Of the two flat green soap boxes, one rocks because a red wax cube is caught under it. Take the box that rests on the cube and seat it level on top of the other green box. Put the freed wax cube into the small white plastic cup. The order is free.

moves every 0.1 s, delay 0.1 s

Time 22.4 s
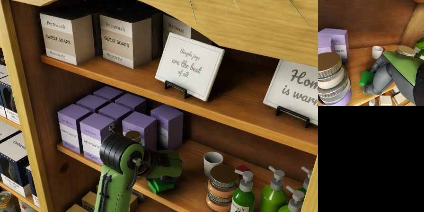C530 R503648419492591542596495529025t516518624i515571625m506544565r490542558e465669359

Rt500501500i500499500m500500499r500500499
Rt500499500i500501500
Rt500498500i500502500
Rt500497500i500503500
Rt500496500i500505500
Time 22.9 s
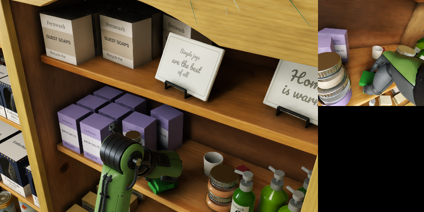C530 R503648419492591542596496529028t516516624i515573625m506544563r490542557e465669359

Rt500495500i500507500m500499505r500499504
Rt500498500i500506500m500499507r500498506
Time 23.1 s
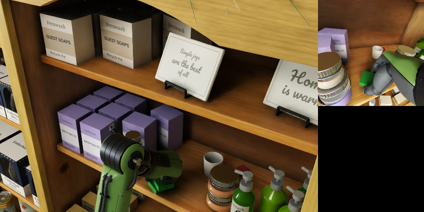C530 R503648419492591542596496529030t516514624i515575625m506544563r490542556e465669359

Rm500499507r501498507
Rm500500506r500499505
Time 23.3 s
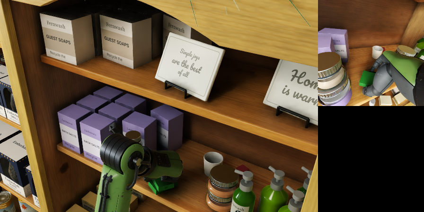C530 R503648419492591542596496529035t516512624i515579625m506543568r490541560e465669359

Ri500501500r500500504
Rt499500500
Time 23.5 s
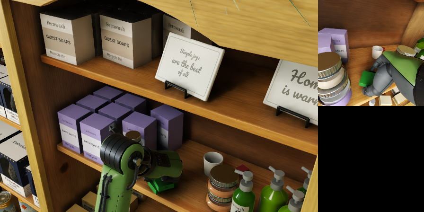C530 R503648419492591542596496529035t516512624i515581625m506543572r490540564e465669359

Rm500500501
Rm500500501
hold
R499499500
R499494500499497498500
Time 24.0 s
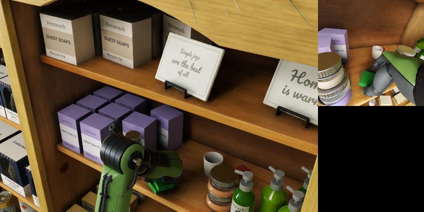C530 R503648419492591542596496529035t515512624i515581625m506543574r490540566e465669359

R499489500498494494500
R502485501497491491500
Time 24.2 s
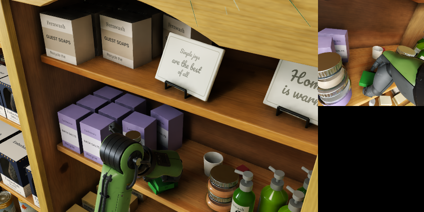C530 R503646418493591540595494531035t515512624i515581625m506543574r490540566e465668360

R504482502497490488500
R509483503496489487500
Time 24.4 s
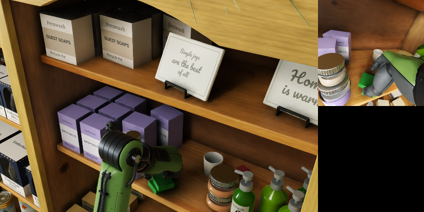C530 R503643419497592538592488538035t515512624i515581625m506543574r490540566e466666360

R513486503495490486500
R517488504495490486500
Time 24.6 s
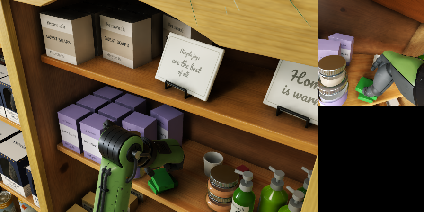C530 R505640419501593536588482544035t515512624i515581625m506543574r490540566e466665360

R519490505495491486500
R520491505495491485500
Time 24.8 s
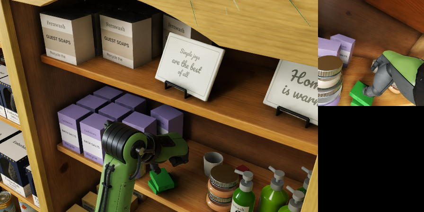C530 R509638420509594533582475551035t515512624i515581625m506543574r490540566e467663360

R521493505495492485500
R522494506494492485500
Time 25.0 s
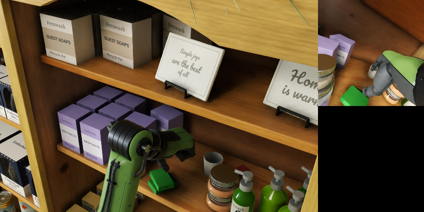C530 R515635421519594529573467559035t515512624i515581625m506543574r490540566e468660360

R523495507494492485500
R523496507494493485500
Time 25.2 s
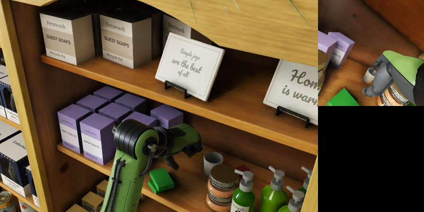C530 R519634422525593527568463563035t515512624i515581625m506543574r490540566e469660360

R523496507494493485500
R524497507493493485500
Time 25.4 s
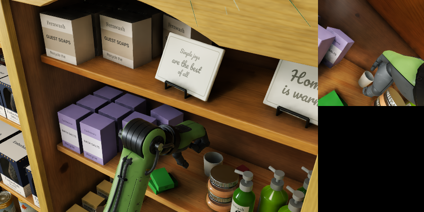C530 R524634424534591525560459569035t515512624i515581625m506543574r490540566e470658359

R523498507493493485500
R523499508492493485500
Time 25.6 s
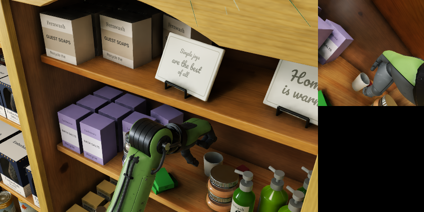C530 R531633425545587521549456575035t515512624i515581625m506543574r490540566e471656359

R523501508491493486500
R524503509490494487500
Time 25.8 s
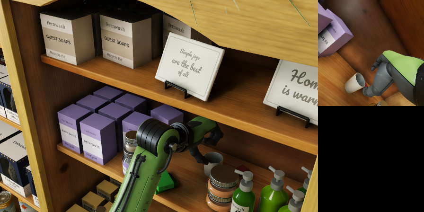C530 R535632427551584519542456579035t515512624i515581625m506543574r490540566e471655359

R524506509489493488500
R522509509487493490500
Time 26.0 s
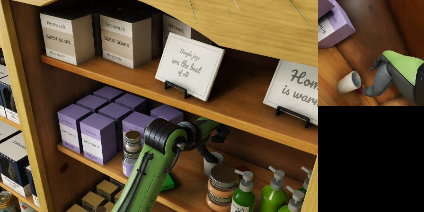C530 R542633429560579515532459585035t515512624i515581625m506543574r490540566e472651359

R520511508486493493500
R517512505486493495500
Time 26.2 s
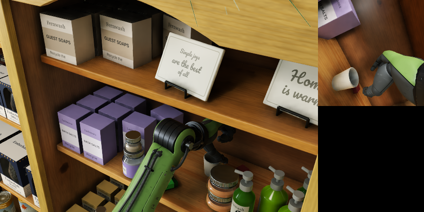C530 R547635431564576510525467591035t515512624i515581625m506543574r490540566e472646359

R514513503487494497500
R511512501489495498500
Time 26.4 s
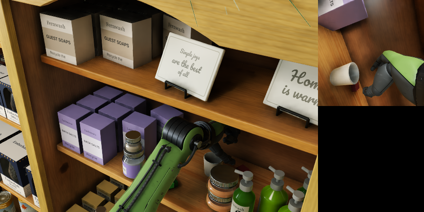C530 R549637431566575506521473594035t515512624i515581625m506543574r490540566e472643359

R508510499492496499500
R504506499495498500500
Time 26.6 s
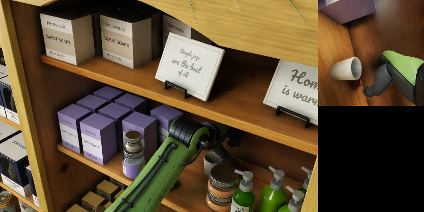C530 R553641431567574502516483597035t515512624i515581625m506543574r490540566e472636359

hold
hold
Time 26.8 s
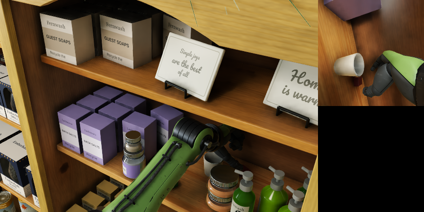C530 R553642431567574501515486598035t515512624i515581625m506543574r490540566e472635359

hold
hold
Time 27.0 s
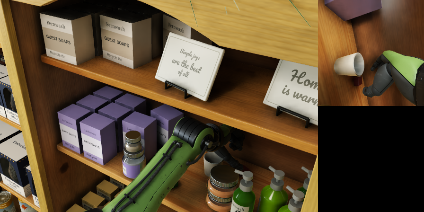C530 R553642431567574501515486598035t515512624i515581625m506543574r490540566e472635359

R503506500497498499500t500501500
R505513499493496499500t500505500i500495500m500500499r500500499
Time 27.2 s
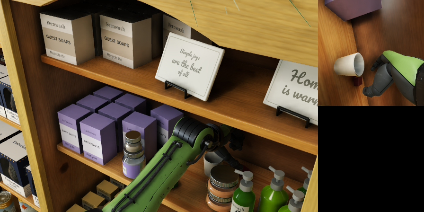C530 R553642431567574501514486598035t515512624i515581625m506543574r490540566e472635359

R506517498492495499500t500502500i500498500m500501500r501500500
R505517498493495499500t500504500i500496500m500500499
